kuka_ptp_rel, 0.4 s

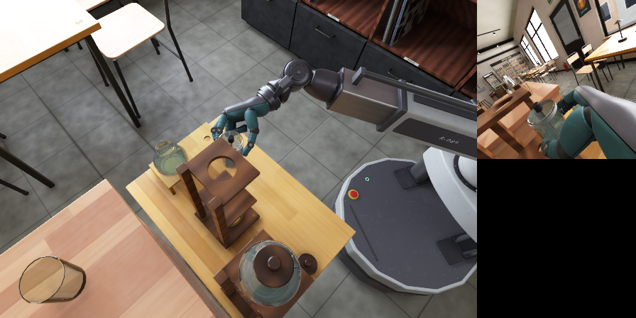R joints 29 101 118 60 -58 13, 752 -177 218, 46 80 -38, 87 -50 -1, 49, tips 15 13 122, 23 77 123, 6 77 123, -8 29 64, -17 31 56. Torso joints 384. Base. Camera 817 157 789, -11 -46 -88, -96 27 -2

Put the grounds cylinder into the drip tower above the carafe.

PTP_REL {A1 -5.40, A2 0.12, A3 -1.3, A4 -3.04, A5 4.45, A6 3.48}
GRIP(34.4)
